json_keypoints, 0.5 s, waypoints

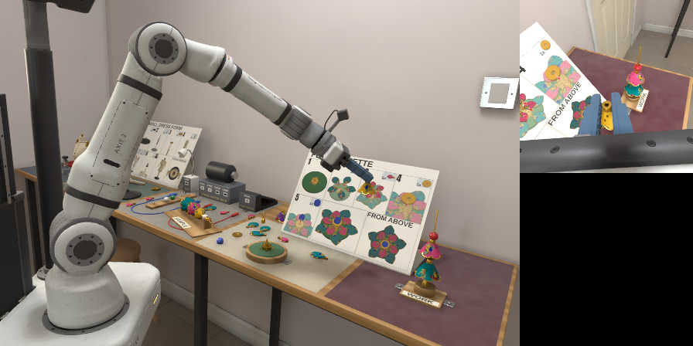R 682 201 264, 82 -15 -55, -19 -98 -1, 12. Base. Camera 385 -695 475, 3 97 -23, 100 -2 5
{"arm": {"points": [582.9, 218.5, 329.6, 684.8, 216.5, 264.3, 678.8, 184.9, 263.9]}, "base": [0.0, 0.0, 0.000]}

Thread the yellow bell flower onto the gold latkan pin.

{"arm": {"points": [657.5, 159.1, 342.6, 757.5, 139.3, 277.7, 748.3, 113.0, 277.5]}}
